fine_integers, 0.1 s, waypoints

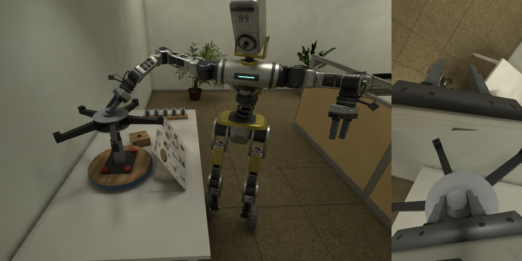R 352 -631 393, 53 -49 -69, -68 -74 0, 42. L 320 389 405, 29 0 -96, 63 -75 19, 52. Base. Camera 1157 56 839, -83 -24 -51, -29 96 1
35155,-63071,39331,24718,-9647,10537,4230,31959,38874,40513,28205,10591,4146,5178,0,0,0

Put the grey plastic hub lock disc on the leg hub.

35150,-63009,39247,24758,-9658,10449,3230,31985,38878,40440,28207,10592,4146,5178,40,-9,-9
